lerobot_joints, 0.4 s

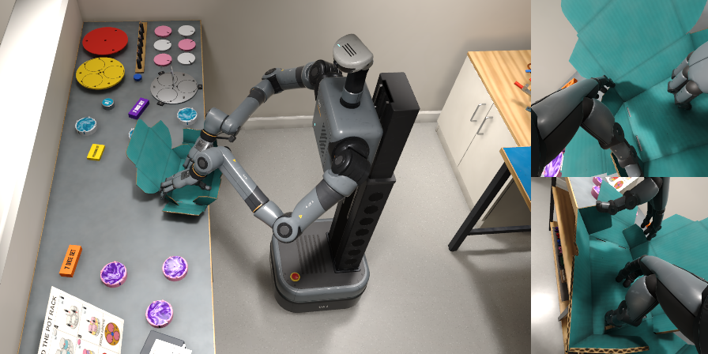R joints 31 45 -45 112 44 -61 16, 554 -76 868, 0 0 -100, 73 68 0, 60, tips 16 7 123, 27 83 124, 6 84 124, -16 84 121. L joints 37 24 -38 100 20 -87 45, 612 66 921, -7 0 -100, -99 8 7, 96, tips 17 36 107, 32 -129 108, 6 -132 107, -20 -130 105. Torso joints 657. Base. Camera 523 1169 2408, -11 -61 -79, -99 11 5
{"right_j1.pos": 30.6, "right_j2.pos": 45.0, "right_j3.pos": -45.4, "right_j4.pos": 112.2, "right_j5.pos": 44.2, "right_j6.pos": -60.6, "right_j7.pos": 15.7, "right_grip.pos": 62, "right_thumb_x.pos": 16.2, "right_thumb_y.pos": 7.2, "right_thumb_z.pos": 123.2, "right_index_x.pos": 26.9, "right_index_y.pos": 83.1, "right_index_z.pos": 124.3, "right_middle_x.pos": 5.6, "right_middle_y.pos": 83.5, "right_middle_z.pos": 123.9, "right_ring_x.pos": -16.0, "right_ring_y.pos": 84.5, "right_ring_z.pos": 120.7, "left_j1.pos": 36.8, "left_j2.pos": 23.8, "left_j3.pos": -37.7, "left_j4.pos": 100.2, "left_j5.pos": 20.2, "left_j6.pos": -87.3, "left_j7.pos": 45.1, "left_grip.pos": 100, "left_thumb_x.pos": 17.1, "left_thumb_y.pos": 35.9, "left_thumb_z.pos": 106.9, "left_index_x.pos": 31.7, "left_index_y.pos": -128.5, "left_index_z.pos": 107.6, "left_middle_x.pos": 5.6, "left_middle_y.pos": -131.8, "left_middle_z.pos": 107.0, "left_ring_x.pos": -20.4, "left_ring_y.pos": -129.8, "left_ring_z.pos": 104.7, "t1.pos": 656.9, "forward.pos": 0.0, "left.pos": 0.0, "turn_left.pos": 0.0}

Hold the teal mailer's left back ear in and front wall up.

{"right_j1.pos": 29.5, "right_j2.pos": 44.6, "right_j3.pos": -46.1, "right_j4.pos": 110.8, "right_j5.pos": 43.6, "right_j6.pos": -58.7, "right_j7.pos": 14.9, "right_grip.pos": 58, "right_thumb_x.pos": 17.2, "right_thumb_y.pos": 10.9, "right_thumb_z.pos": 123.5, "right_index_x.pos": 26.9, "right_index_y.pos": 83.0, "right_index_z.pos": 125.4, "right_middle_x.pos": 5.6, "right_middle_y.pos": 83.5, "right_middle_z.pos": 124.3, "right_ring_x.pos": -15.9, "right_ring_y.pos": 84.7, "right_ring_z.pos": 120.7, "left_j1.pos": 34.9, "left_j2.pos": 25.0, "left_j3.pos": -37.5, "left_j4.pos": 103.8, "left_j5.pos": 22.3, "left_j6.pos": -88.6, "left_j7.pos": 42.6, "left_grip.pos": 100, "left_thumb_x.pos": 17.0, "left_thumb_y.pos": 36.3, "left_thumb_z.pos": 106.3, "left_index_x.pos": 31.8, "left_index_y.pos": -128.9, "left_index_z.pos": 107.6, "left_middle_x.pos": 5.6, "left_middle_y.pos": -127.8, "left_middle_z.pos": 109.6, "left_ring_x.pos": -20.5, "left_ring_y.pos": -129.8, "left_ring_z.pos": 104.8, "t1.pos": 655.8, "forward.pos": -0.1, "left.pos": 0.0, "turn_left.pos": 0.0}
